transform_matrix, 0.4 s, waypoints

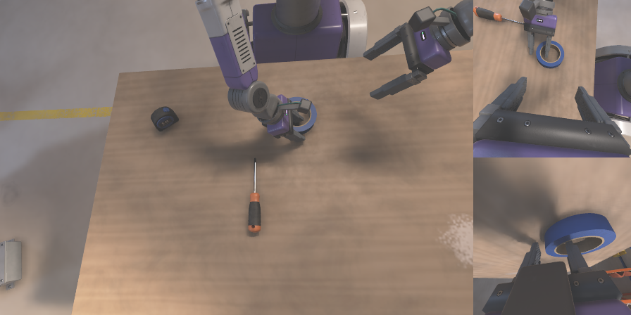R 537 -35 480, 0 57 -82, -100 -1 0, 50. L 478 118 635, 0 -57 -82, -100 0 0, 94. Camera 824 -125 1122, -30 -12 -95, -2 99 -12
right matrix: 0.004 -1.000 -0.005 0.537 -0.820 -0.006 0.572 -0.035 -0.572 0.002 -0.820 0.480; gripper: 0.050
left matrix: -0.001 -1.000 0.002 0.478 -0.818 -0.001 -0.575 0.118 0.575 -0.002 -0.818 0.635; gripper: 0.094

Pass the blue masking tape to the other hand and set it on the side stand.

right matrix: 0.003 -1.000 -0.005 0.537 -0.820 -0.006 0.572 -0.038 -0.572 0.002 -0.820 0.491
left matrix: 0.000 -1.000 0.001 0.478 -0.818 -0.001 -0.575 0.118 0.575 0.000 -0.818 0.635
